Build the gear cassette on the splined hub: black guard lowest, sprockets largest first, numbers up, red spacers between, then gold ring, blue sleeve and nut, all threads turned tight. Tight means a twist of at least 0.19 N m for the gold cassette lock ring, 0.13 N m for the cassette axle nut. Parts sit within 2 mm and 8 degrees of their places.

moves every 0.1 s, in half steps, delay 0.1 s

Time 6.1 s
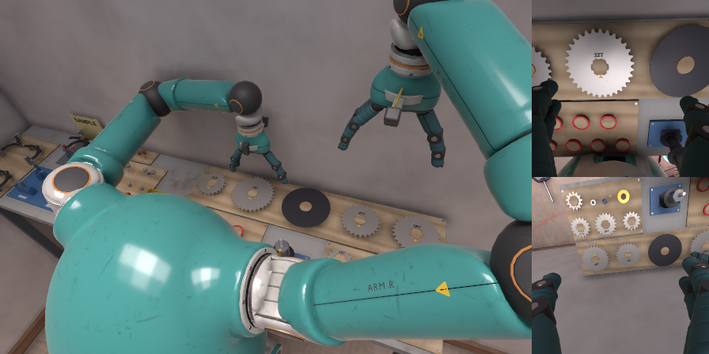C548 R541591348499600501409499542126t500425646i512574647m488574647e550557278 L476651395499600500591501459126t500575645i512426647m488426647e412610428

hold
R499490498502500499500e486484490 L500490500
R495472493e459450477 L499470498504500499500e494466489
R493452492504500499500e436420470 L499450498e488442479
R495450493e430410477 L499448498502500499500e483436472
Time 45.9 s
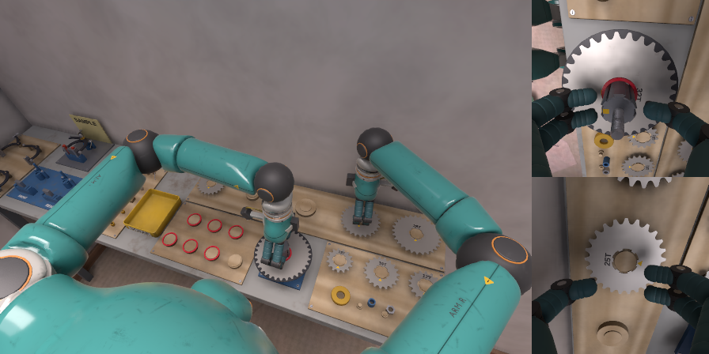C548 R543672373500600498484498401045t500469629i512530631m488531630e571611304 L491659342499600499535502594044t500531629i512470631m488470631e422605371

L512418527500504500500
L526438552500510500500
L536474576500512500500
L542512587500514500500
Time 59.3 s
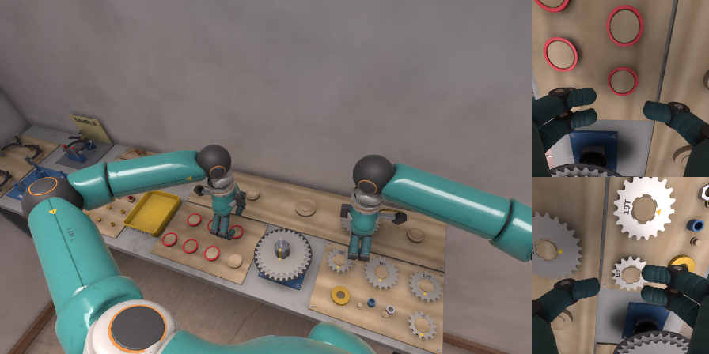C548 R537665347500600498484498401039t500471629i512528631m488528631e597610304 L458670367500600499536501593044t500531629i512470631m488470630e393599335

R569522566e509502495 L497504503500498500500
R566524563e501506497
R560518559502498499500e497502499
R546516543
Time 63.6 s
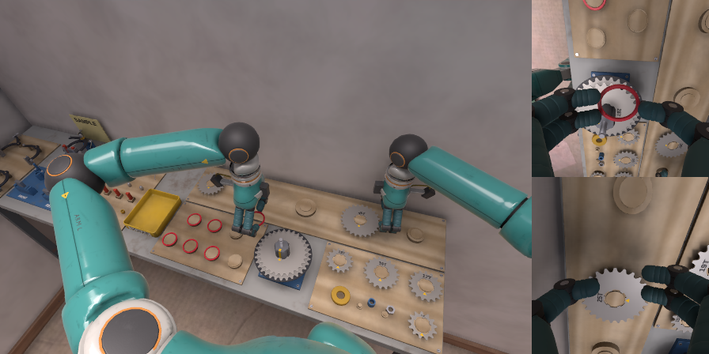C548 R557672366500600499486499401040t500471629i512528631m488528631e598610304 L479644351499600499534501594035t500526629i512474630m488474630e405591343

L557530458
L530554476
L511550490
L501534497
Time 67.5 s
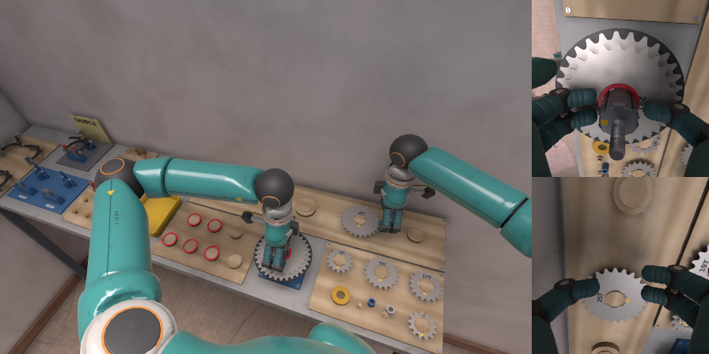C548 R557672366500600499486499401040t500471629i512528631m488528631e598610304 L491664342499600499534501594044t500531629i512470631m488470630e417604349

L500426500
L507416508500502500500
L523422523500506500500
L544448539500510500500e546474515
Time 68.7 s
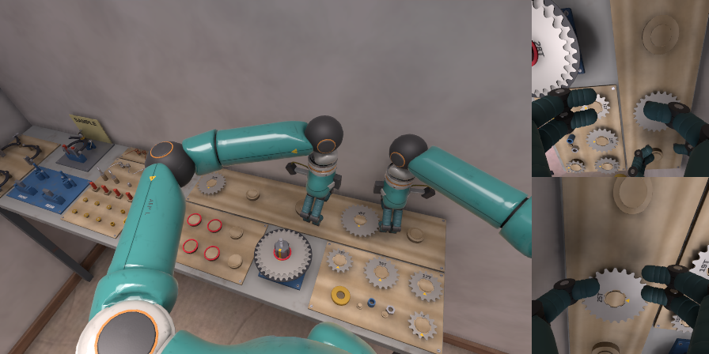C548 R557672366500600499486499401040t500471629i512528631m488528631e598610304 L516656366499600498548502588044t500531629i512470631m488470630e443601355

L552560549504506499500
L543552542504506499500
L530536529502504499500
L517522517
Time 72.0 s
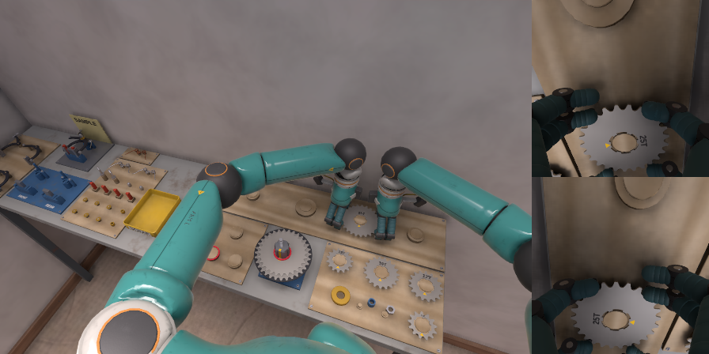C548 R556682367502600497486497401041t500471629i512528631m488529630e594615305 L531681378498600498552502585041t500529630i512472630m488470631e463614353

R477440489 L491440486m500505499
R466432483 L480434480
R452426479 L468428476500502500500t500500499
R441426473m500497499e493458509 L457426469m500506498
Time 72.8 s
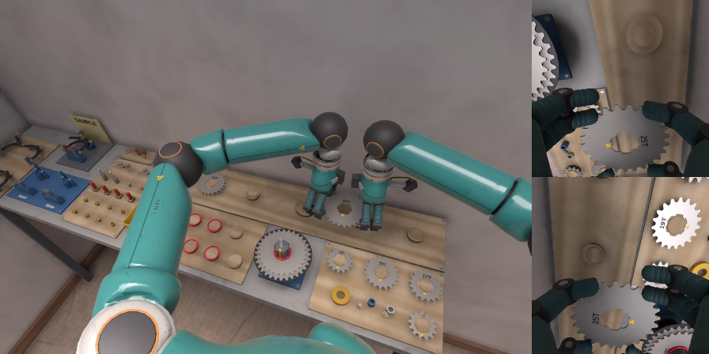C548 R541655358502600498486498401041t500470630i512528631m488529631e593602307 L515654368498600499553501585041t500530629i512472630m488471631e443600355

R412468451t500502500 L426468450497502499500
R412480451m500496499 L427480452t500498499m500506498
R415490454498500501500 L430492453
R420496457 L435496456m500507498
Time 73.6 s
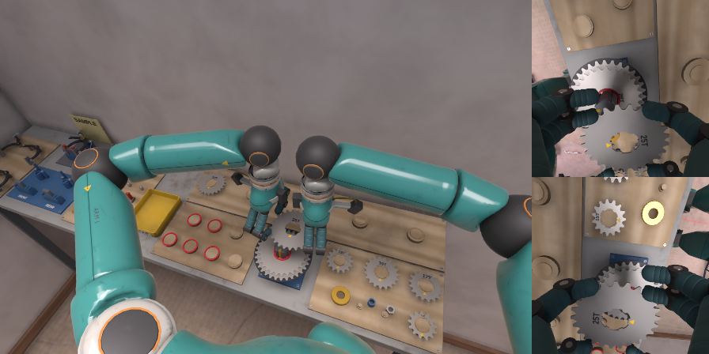C548 R510647340503600498485498401041t500470630i512528631m488529631e577599313 L484647350498600499554502584041t500530630i512472630m488471631e411594347

R472508487 L484508487
R480514492m500495498 L495514491m500508497
R488522496 L501520496t500497499
R491526499 L506526498
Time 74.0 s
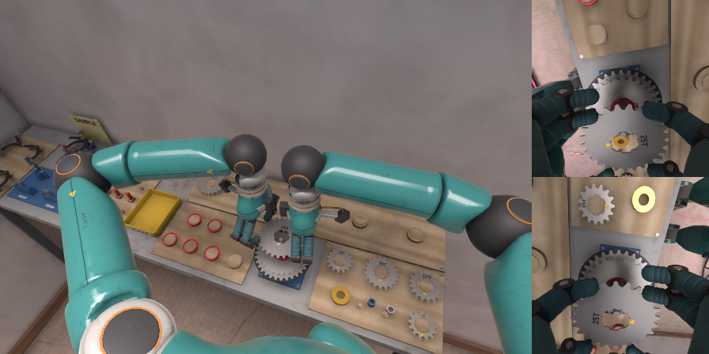C548 R505649337502600498485498401041t500470630i512528631m488529631e574600314 L479649347498600498554502584041t500530630i512472630m488471631e406594344

R494526500t500503499e497508499 L506526498m500509497
R494522500 L506522498t500496499
R494516500m500494498 L506516498
R494512500 L506514498t500496498
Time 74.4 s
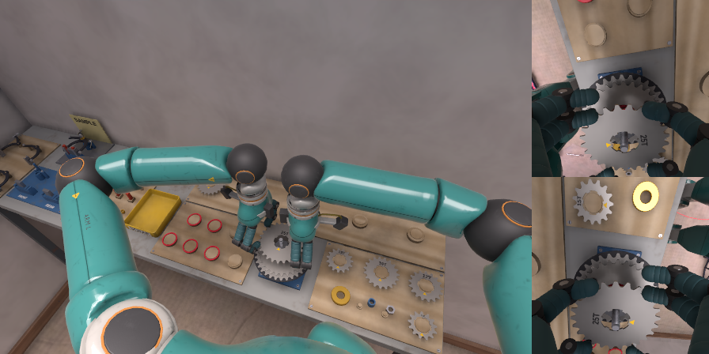C548 R505655337502600497485498401041t500470630i512528631m488529631e574602313 L479654347498600498554502584041t500530630i512472630m488471631e405596344

hold
Lm500510496
hold
Rm500494497
R494500500t500504499 L506500500502500499500
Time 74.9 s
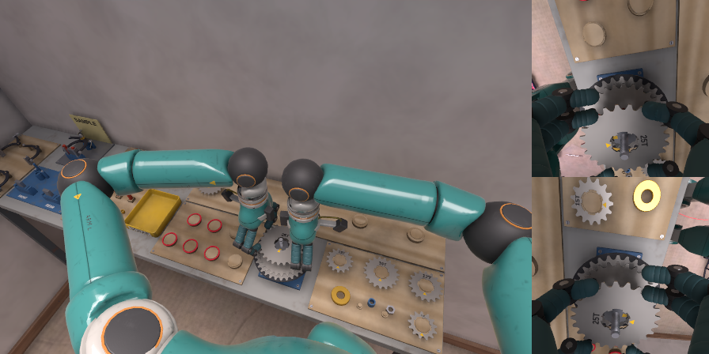C548 R505656336502600497485498401041t500470630i512528631m488529631e574603313 L479656347498600498554502584041t500530630i512472630m488471631e405597344

R491504499503500501500m500493497 L506502500504502499500
R491508499503502503500 L506506498504502499500t500495498m500511496
R491508499t500504498 L506506498
R494506500 L506506498
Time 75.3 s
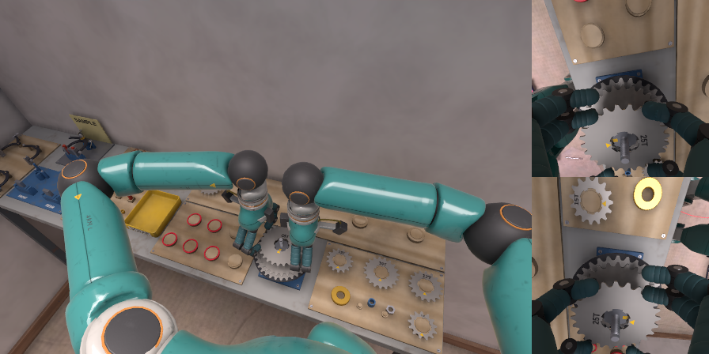C548 R504658336502600499483499401041t500471630i512528631m488529631e574604313 L479657347498600500555501584041t500530630i512472630m488471631e405597344

R492504501 L506506498
R492504501 L506506498
R494504500m500492497 L506506498m500512496
R494506500 L506508498
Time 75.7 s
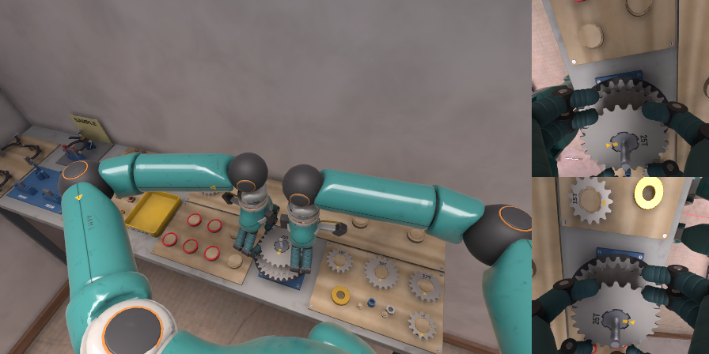C548 R504659336502600499484499401041t500471629i512528631m488529631e574605313 L479658347498600500555501584041t500530630i512472630m488471631e405598344

R494510500 L506510500
R494514500t500504499 L506514498
R494518500 L506516498t500494497
R494518500m500491497 L506518498
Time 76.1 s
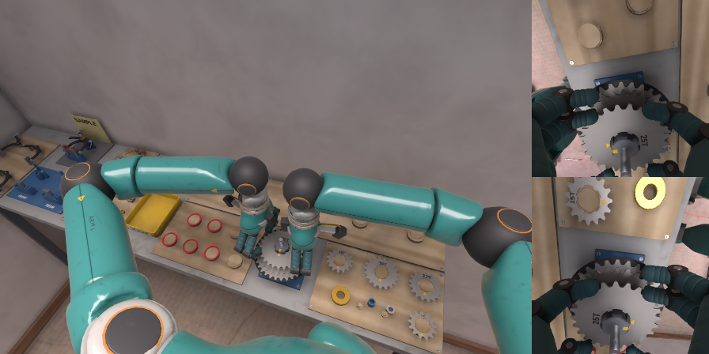C548 R504662336501600499484499401041t500471629i512528631m488529631e575606313 L479661347498600500555501584041t500530630i512472630m488471631e405599344

R494516500 L506516500m500513496e506502504
R494512500 L506514500
R494508500 L506508498
Rt500505499 L506502498
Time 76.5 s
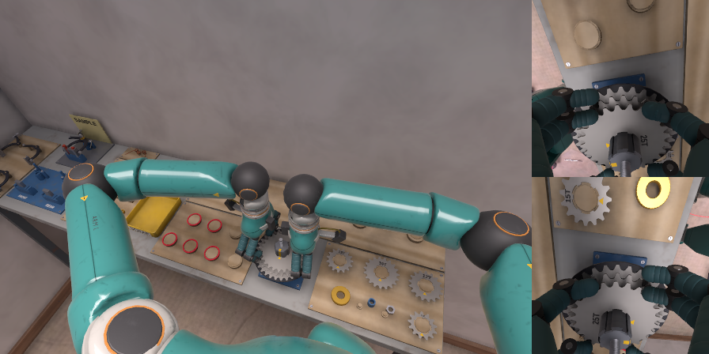C548 R504665336501600499484499401041t500470629i512528631m488529631e575609313 L479664347498600500555501584041t500530630i512472630m488471631e406601344

R499500498 L500502500
R504500494 L493500505
R511498494500500500500m500491496 L488498507t500494497
R515494494 L488494509
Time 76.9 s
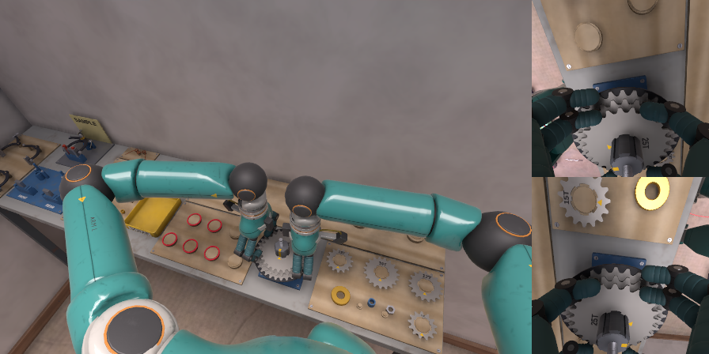C548 R505666335501600499484499401036t500473629i512528631m488525630e576609313 L477665347498600500555501584035t500526628i512472630m488476629e404601343

R517486494t500500499m500497499 L486486509t500501501
R517480494t500497501m500503501 L484480508t500504502m500501499
R515476494t500496501m500507503 L485474506t500505502m500492502
R509476495 L491476503m500490503
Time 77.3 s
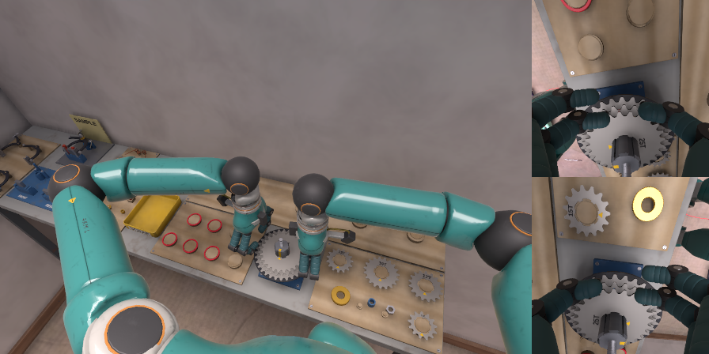C548 R509662334501600499484499401035t500473629i512528631m488522628e579608312 L474661349499600500555500584032t500527628i512472630m488482627e401598341

R504484499m500505502 L494486502m500491503
hold
hold
hold
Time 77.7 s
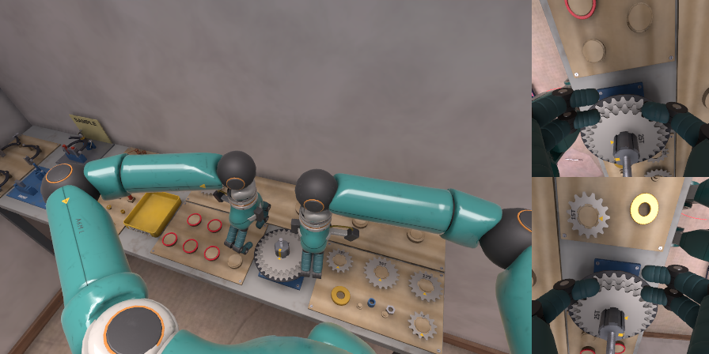C548 R509659334501600499484499401040t500471629i512528631m488528631e580606312 L473659349499600500555500584040t500529629i512472630m488472630e400596340

hold
Rt500495506i500505506m500505506
Rt500481515i500520514m500520514
Rt500465516i500535515m500535515
Rt500467510i500538509m500538509
Rt500474501
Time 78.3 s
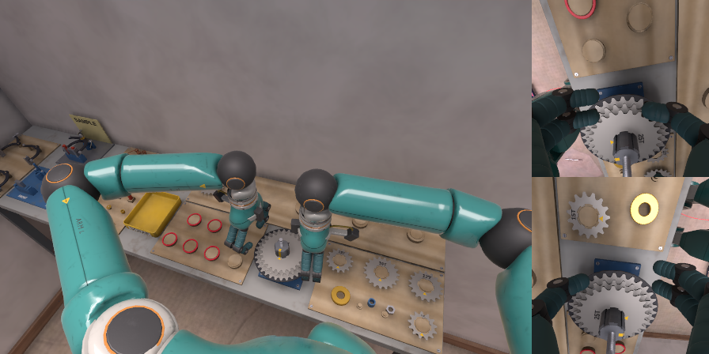C548 R509659334501600499484499401080t500452644i512549645m488549645e580606312 L473659349499600500555500584040t500529629i512472630m488472630e400596340

Rt500486498i500511499m500511499
hold
hold
R524500495t500505500i500496500m500496500 L483502506500494500500t500502500i500497500m500497500
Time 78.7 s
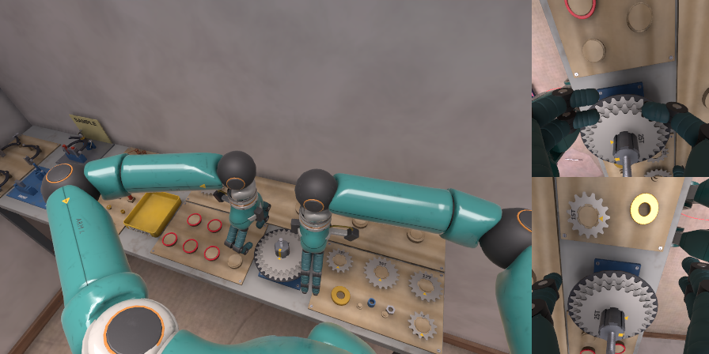C548 R509659334501600499484499401126t500426645i512573647m488573647e580606312 L473659349499600500555500584040t500529629i512472630m488472630e400596340

R550498490t500513500i500488500m500488500 L463510509500486500500
R574500486t500513500i500489500m500488500 L453534494499478498500m500498500
R592506483500502500500t500510500i500490500m500489500e586498462 L454556472499474498500
R601510480500522500500t500506500i500490500m500490500 L461554470499478498500
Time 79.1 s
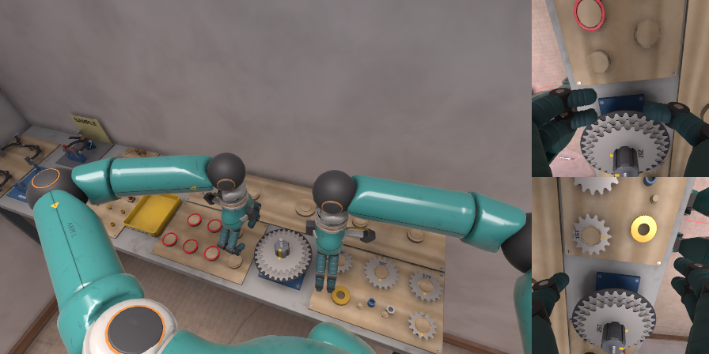C548 R519659332501600499484499401109t500436646i512563647m488563647e589606309 L467662350499600500546500589044t500531629i512470630m488470630e394596336

R602512477498542501500t500505500i500496500m500496500 L475538479500484500500
R605514479498550501500t500505500i500497500m500496500 L487520488498492501500
R605514479498550501500t500497501m500499500 L497504497
R605514479498550501500t500504501i500492500m500492500
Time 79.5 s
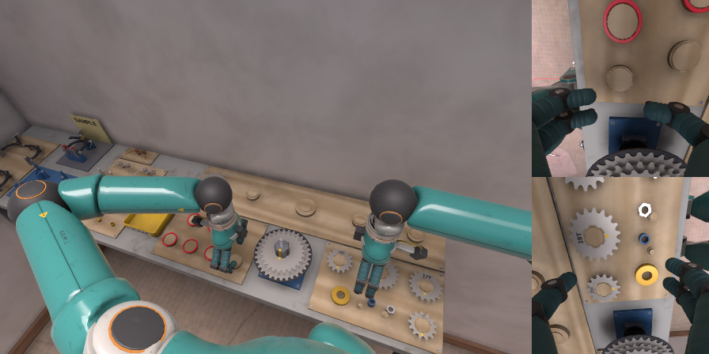C548 R542662327500600499459499409095t500444646i512556647m488555647e610607296 L461671345500600499535501594044t500531629i512469630m488470630e389597331

R605514479500550500500t500502500i500497500m500499500
R603514479500550500500t500509500i500495500m500494500
R604514477498552501500t500501499i500502500m500502500
R604514477498552501500t500499499
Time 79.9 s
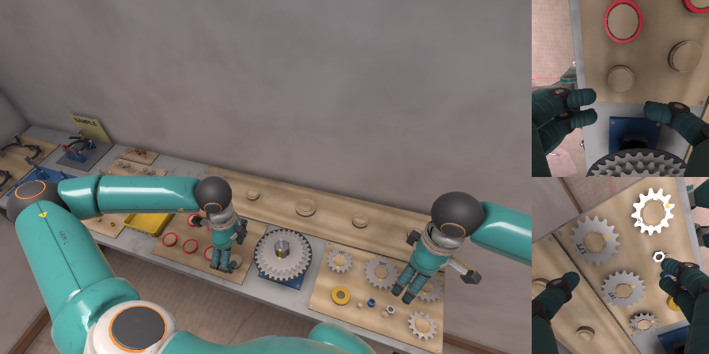C548 R565665322499600499428499431087t500447646i512551647m488551647e626607278 L461671345500600499535501594044t500531629i512469630m488470630e389597331

R602514477500550500500
R601512480500550500500
R595512480500550500500e526476426
R574508486500550500500
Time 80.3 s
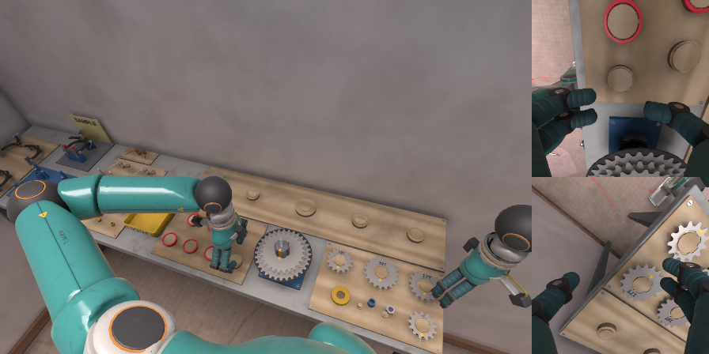C548 R588668317498600499406498465089t500446645i512553647m488552647e636605259 L461671345500600499535501594044t500531629i512469630m488470630e389597331

R550506490500548500500
R524502495500528500500
hold
hold
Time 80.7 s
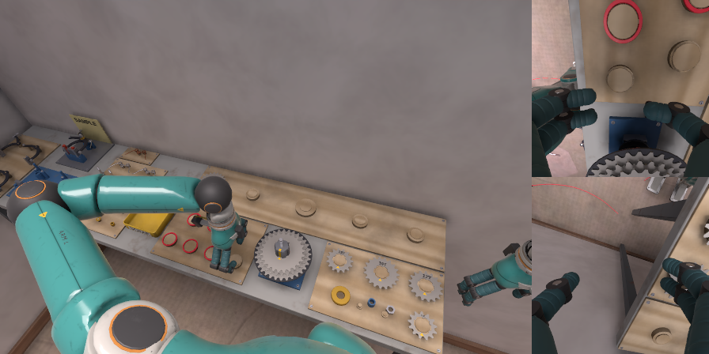C548 R599669314498600500400498496090t500446645i512553647m488552647e638602250 L461671345500600499535501594044t500531629i512469630m488470630e389597331

R500500500500500500500
hold
B500503500
B500508500
B500513500
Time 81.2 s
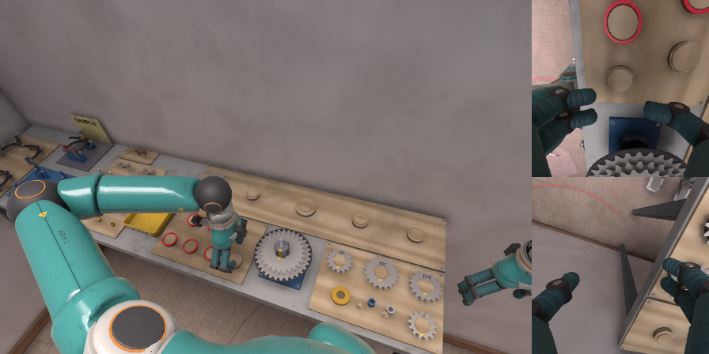C548 R599670314497600500400497496090t500446645i512553647m488552647e638602250 L460671345500600499535501594044t500531629i512469630m488470630e389597331

L496502501 B500518500
B501522500
R498500501 B501526499
B500530499
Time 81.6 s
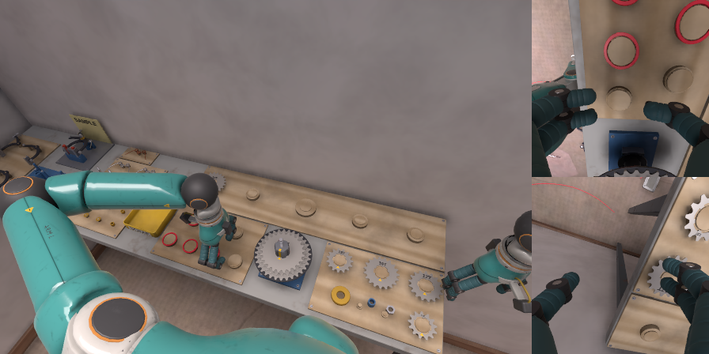C548 R591669317498600500400498496090t500446645i512553647m488552647e631602253 L452671348500600499535501594044t500531629i512469630m488470630e382597334

B500533500
B501535500
B501535500
B500536499
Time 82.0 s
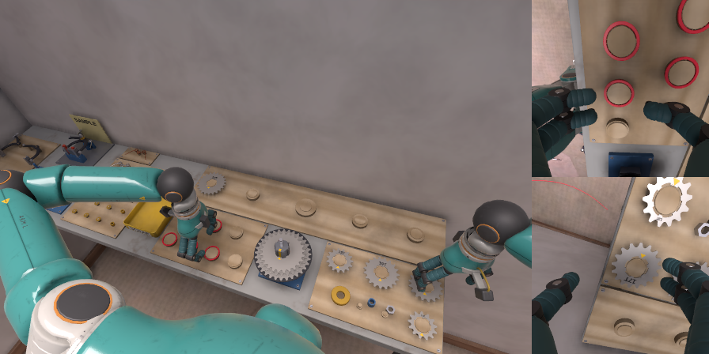C548 R577669323498600500400498496090t500446645i512553647m488553647e617602258 L438671353500600499535501594044t500531629i512469630m488470630e369597339

B500535499
B501534500
B501532500
B500529500
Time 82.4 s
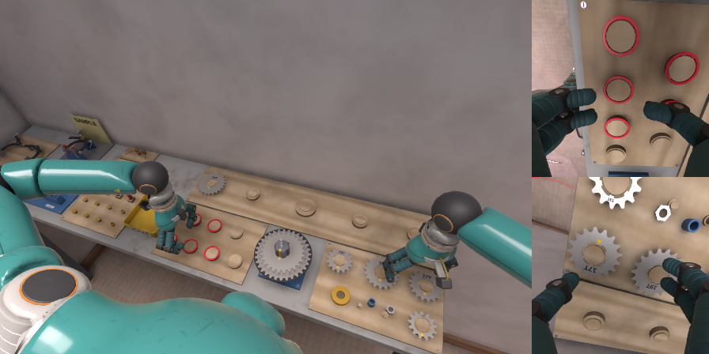C548 R562669328498600500400498497090t500446645i512553647m488553647e603602263 L424671359500600499535501594044t500531629i512469630m488470630e354597345

B500526500
B500522500
B500517499
B500512499
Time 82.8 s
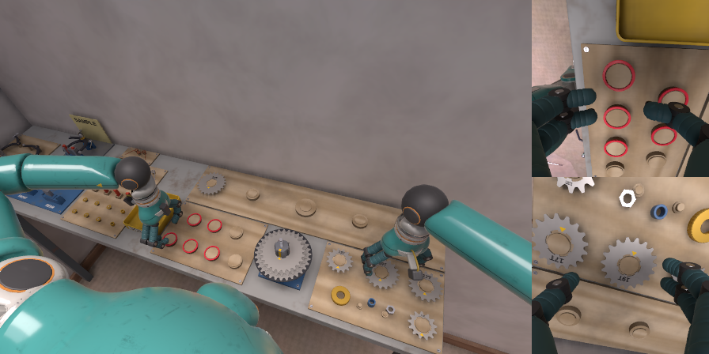C548 R552669332498600500400498497090t500446645i512553647m488553647e592602267 L414671363500600499535501594044t500531629i512469630m488470630e343597349

B501508500
hold
hold
hold
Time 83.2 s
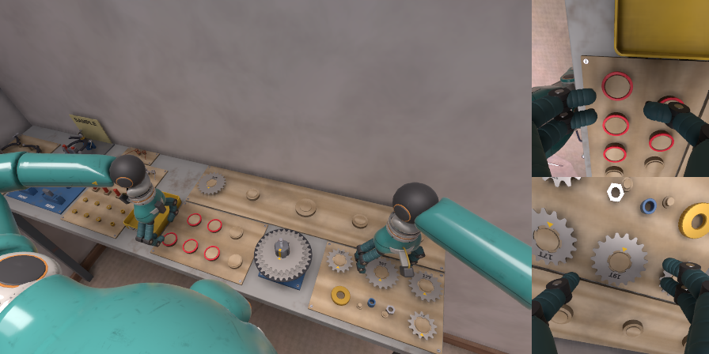C548 R549669333498600500400498497090t500446645i512553647m488553647e588602269 L411671364500600499535501594044t500531629i512469630m488470630e340597351

hold
hold
hold
hold
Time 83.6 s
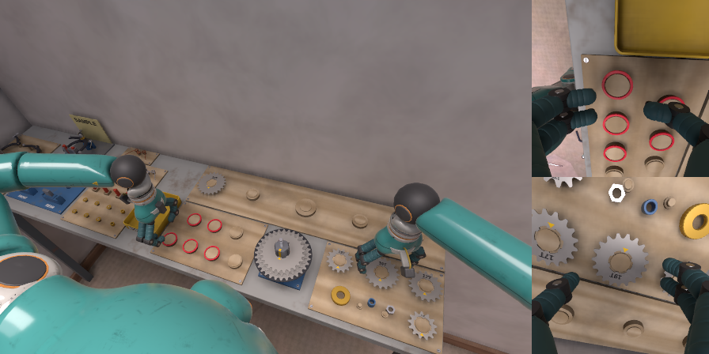C548 R550669333498600500400498497090t500446645i512553647m488553647e588602268 L411671364500600499535501594044t500531629i512469630m488470630e340597351

hold
L499516498
L497534499
L495540498498498501500
L497536497
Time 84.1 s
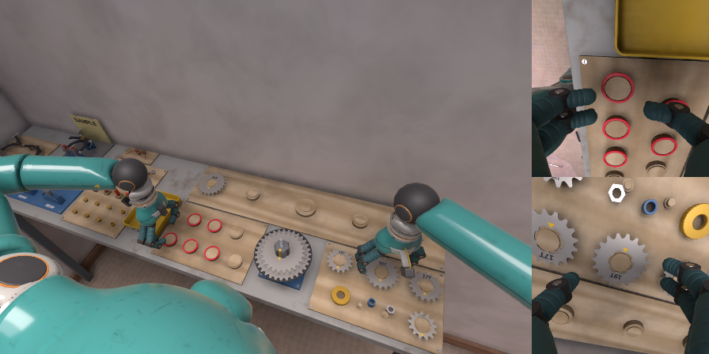C548 R550669333498600500400498497090t500446645i512553647m488553647e588602268 L411674364500600499535501594044t500531629i512469630m488470630e340599351

L499532498
L500526500
L500516500
hold
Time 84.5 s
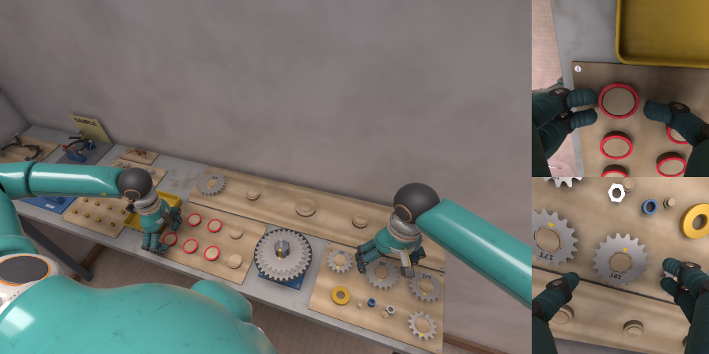C548 R550669333498600500400498497090t500446645i512553647m488553647e588602268 L411681364500600498534502594044t500531629i512469630m488470630e341603352

hold
hold
L500498500t500490500i500508500m500508500
Lt500488500i500512500m500512500
Lt500492500i500508500m500508500
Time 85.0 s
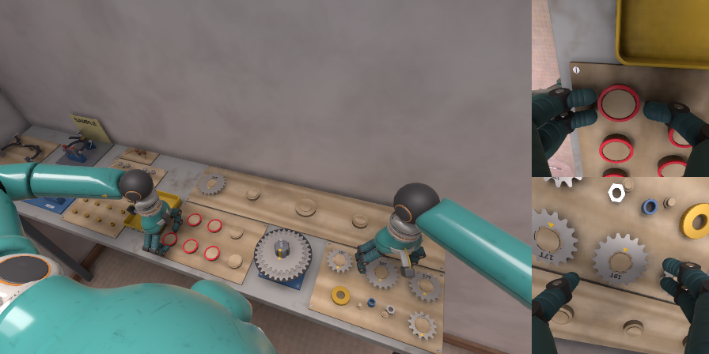C548 R550669333498600500400498497090t500446645i512553647m488553647e588602268 L411682364499600498534502594041t500529629i512471630m488471630e341603352

Lt500500499i500500499m500500499
L498502501t500497497i500501497m500502497
Li500501498
Lt500496499i500503499m500503499
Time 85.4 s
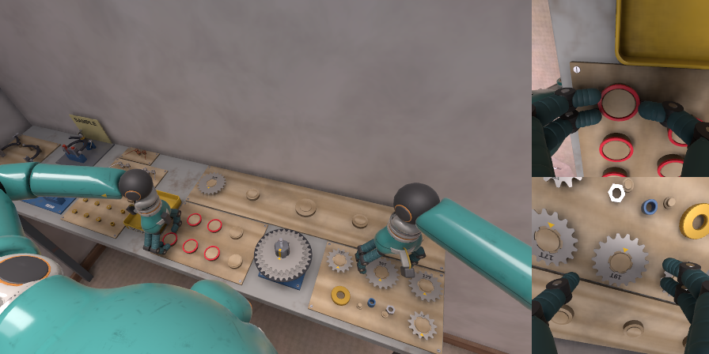C548 R550670333498600500400498497090t500446645i512553647m488553647e588602268 L411682364499600498534502594035t500526630i512474631m488474631e341603352

hold
L500496500
L500492500
L502482499
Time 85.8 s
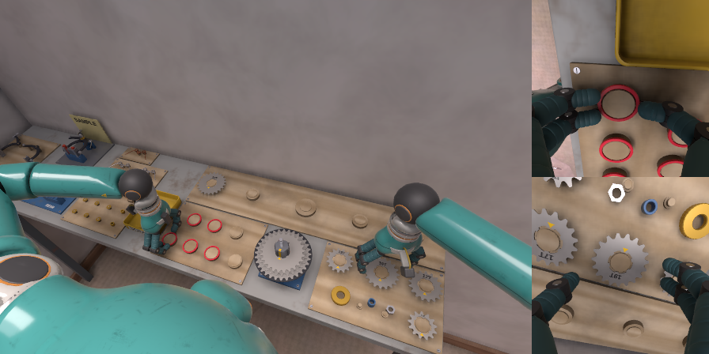C548 R550669333498600500400498497090t500446645i512553647m488553647e588602268 L411682364499600498534502594035t500526630i512474630m488474631e340603352

L502472499
L518462496
L547454489
L570452481
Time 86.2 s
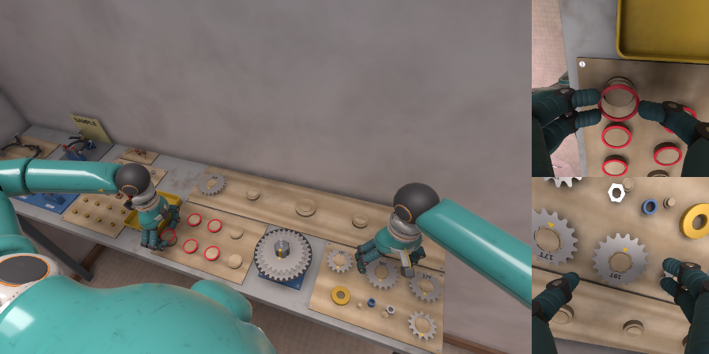C548 R550669333498600500400498497090t500446645i512553647m488553647e588602268 L412676363500600499534501594035t500526630i512474630m488474631e341600352

L582452479e569508554
L587454477e583506557
L589454476e590504554
L589456476e594500548
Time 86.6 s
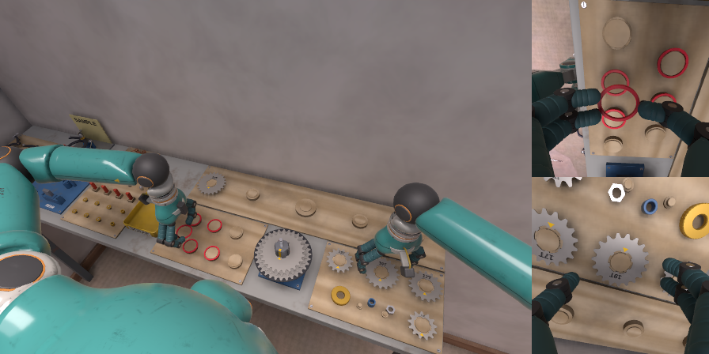C548 R550669333498600500400498497090t500446645i512553647m488553647e588602268 L429665359499600499535501594035t500526630i512474630m488474631e356602363

L589456476
L589456476
L587454477
L587454477
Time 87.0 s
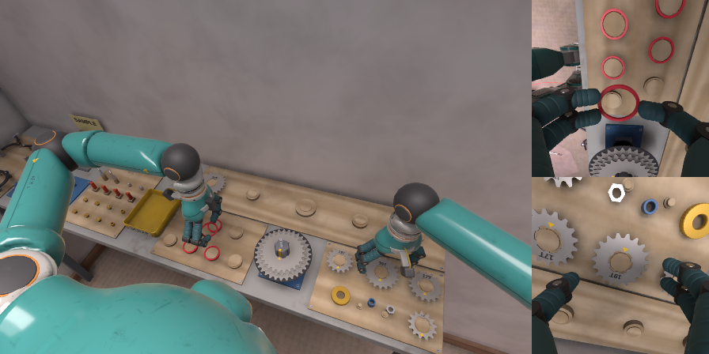C548 R550669333498600500400498497090t500446645i512553647m488553647e588602269 L449655353499600499534501594035t500526630i512474630m488474631e378601372

L589454476
L591460475
L592466477
L594480476
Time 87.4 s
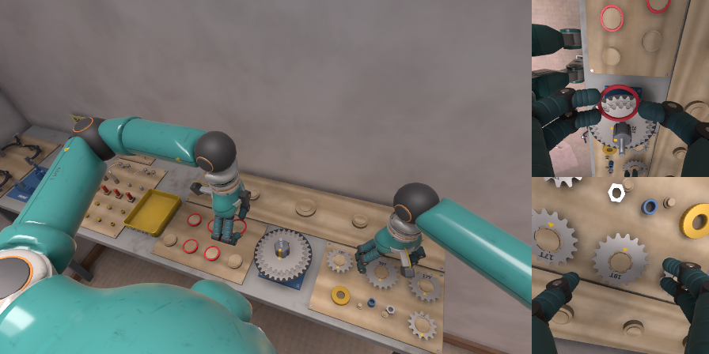C548 R550669333498600500400498497090t500446645i512553647m488553647e588602269 L469645348499600499534501594035t500526630i512474630m488474631e401597375

L595496474
L575520479
L545546488
L518554498
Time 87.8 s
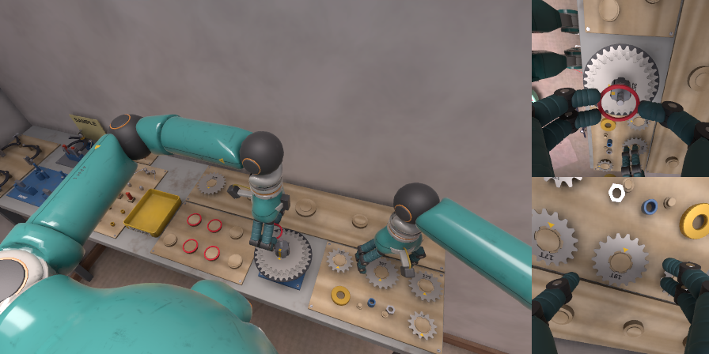C548 R550669333498600500400498497090t500446645i512553647m488553647e588602269 L489644343499600499534502594035t500526630i512474630m488474631e421595372

L504540501
L500528500
L500522500
L500516500
